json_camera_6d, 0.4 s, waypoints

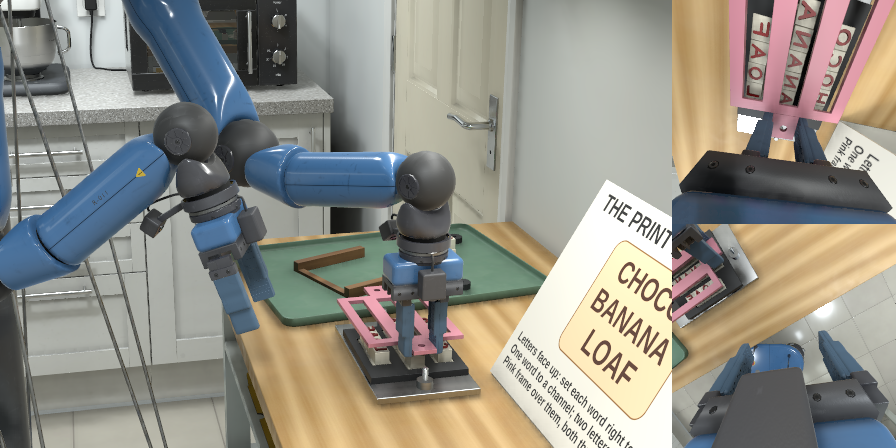R -100 99 1359, 34 91 25, -12 30 -95, 94. L 112 157 1479, -1 95 31, 97 -8 25, 32. Base. Camera 661, 0 -95 -31
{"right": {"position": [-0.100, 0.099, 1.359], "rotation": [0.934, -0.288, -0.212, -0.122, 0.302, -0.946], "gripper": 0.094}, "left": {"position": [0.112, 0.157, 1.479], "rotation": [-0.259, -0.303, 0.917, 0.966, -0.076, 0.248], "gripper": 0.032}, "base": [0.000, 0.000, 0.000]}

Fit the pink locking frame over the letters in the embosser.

{"right": {"position": [-0.101, 0.099, 1.358], "rotation": [0.931, -0.296, -0.215, -0.120, 0.308, -0.944], "gripper": 0.094}, "left": {"position": [0.114, 0.168, 1.448], "rotation": [-0.223, -0.298, 0.928, 0.975, -0.069, 0.212], "gripper": 0.000}, "base": [0.000, -0.001, -0.001]}
